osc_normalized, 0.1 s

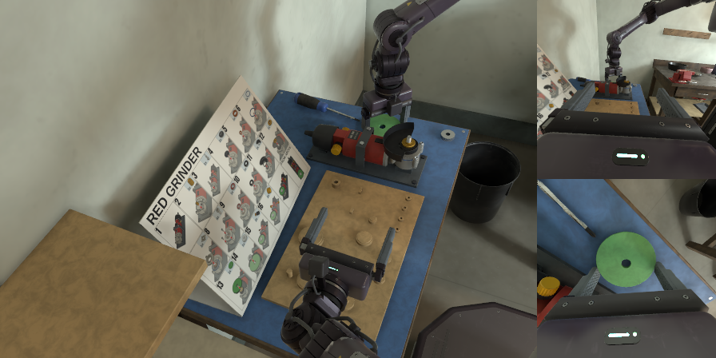R 475 -309 15, 0 0 -100, -71 -71 0, 97. L 406 147 212, -1 -100 0, -100 1 0, 110. Base. Camera 267 609 898, 36 -55 -75, -90 -42 -12

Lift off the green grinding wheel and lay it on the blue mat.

[0.000, 0.000, 0.000, 0.000, 0.000, 0.000, -0.59, 0.000, 0.000, 0.000, 0.000, 0.000, 0.000, -1.00, 0.000, 0.000, 0.000]
